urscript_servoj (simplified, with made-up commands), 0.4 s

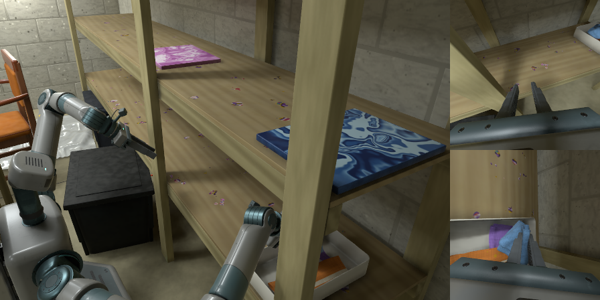R joints 114 67 -91 94 -100 62 -48, 748 -477 127, 79 7 -61, 61 -23 76, 14. L joints 149 45 -102 129 96 -71 -108, 510 143 207, 71 -20 -67, -27 -96 0, 34. Torso joints 67. Base. Camera 66 -1037 878, 49 73 -47, 83 -56 0
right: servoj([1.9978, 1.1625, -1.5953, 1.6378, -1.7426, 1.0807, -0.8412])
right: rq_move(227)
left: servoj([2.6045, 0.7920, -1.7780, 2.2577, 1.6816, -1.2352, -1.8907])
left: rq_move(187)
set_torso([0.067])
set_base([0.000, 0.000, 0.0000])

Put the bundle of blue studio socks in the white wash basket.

right: servoj([1.9819, 1.1832, -1.5978, 1.6417, -1.6732, 1.1499, -0.8435])
right: rq_move(241)
